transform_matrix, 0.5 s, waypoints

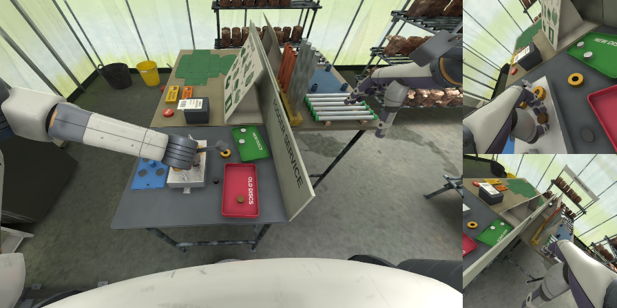R 398 -345 311, 0 0 -100, 100 0 0, 96, tips 15 -12 123, 21 106 124, 4 106 125, -13 107 122, -28 104 102. L 479 84 61, 0 0 -100, -99 -12 0, 20, tips 15 -27 124, 24 -60 125, 6 -64 125, -10 -40 66, -21 -39 60. Base. Head -6 52. Camera 125 -8 556, 61 -6 -79, -10 -99 0
right matrix: 0.000 1.000 0.000 0.398 1.000 0.000 0.000 -0.345 0.000 0.000 -1.000 0.311; gripper: 0.096; thumb: 0.015 -0.012 0.123; index: 0.021 0.106 0.124; middle: 0.004 0.106 0.125; ring: -0.013 0.107 0.122; little: -0.028 0.104 0.102
left matrix: 0.123 -0.992 0.000 0.479 -0.992 -0.123 0.002 0.084 -0.002 0.000 -1.000 0.061; gripper: 0.020; thumb: 0.015 -0.027 0.124; index: 0.024 -0.060 0.125; middle: 0.006 -0.064 0.125; ring: -0.010 -0.040 0.066; little: -0.021 -0.039 0.060
base: 0.000 0.000 0.000
head: -0.102 0.909

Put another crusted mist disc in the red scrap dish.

left matrix: 0.123 -0.992 0.000 0.478 -0.992 -0.123 0.002 0.084 -0.002 0.000 -1.000 0.065; gripper: 0.002; thumb: 0.016 -0.044 0.120; index: 0.022 -0.053 0.123; middle: 0.006 -0.055 0.122; ring: -0.010 -0.040 0.060; little: -0.020 -0.040 0.055
